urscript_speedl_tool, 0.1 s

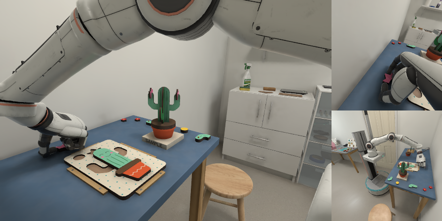R -360 319 573, -31 92 25, 54 -4 84, 22, tips 24 37 155, 24 98 157, 9 62 105, -14 57 94, -30 55 85. Base. Camera 319, 0 28 96, 100 -2 0

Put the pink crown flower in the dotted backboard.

speedl(in_tool([0.004, 0.008, -0.010, 0.00, 0.00, 0.00]), a=5)
rq_move(224)
set_thumb([0.000, 0.000, 0.000])
set_index([0.003, -0.017, 0.005])
set_middle([0.000, 0.000, 0.000])
set_ring([0.000, 0.000, 0.000])
set_little([0.000, 0.000, 0.000])
set_base([0.000, 0.000, 0.00])
